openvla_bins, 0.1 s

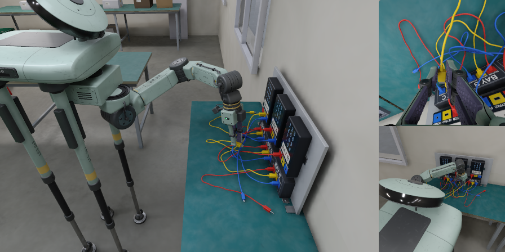R 184 56 948, 18 86 48, 59 -48 64, 15. Base. Camera 777, -2 -80 -59

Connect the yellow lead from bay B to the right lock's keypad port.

142 135 112 129 110 116 0 128 128 128
